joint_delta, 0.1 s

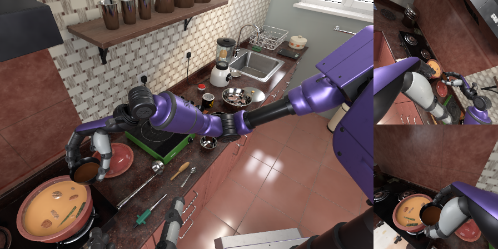R joints 40 17 -14 95 17 -82 61, 963 -312 1128, 29 48 -83, 83 -55 -2, 96, tips 27 18 218, 41 142 219, 11 139 219, -18 75 98, -39 73 89. L joints 49 29 -39 118 -128 65 -69, 738 -25 1317, 0 -96 -27, -91 -12 40, 168, tips 26 18 216, 37 -182 218, 7 -183 219, -22 -184 213, -49 -181 180. Torso joints 618. Camera 663 141 1777, -11 -71 -70, -99 11 4

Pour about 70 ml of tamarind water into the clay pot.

R531507504423580568412485t502518499i499488499m500494499r500500500l501499500 L500500500499503499498500
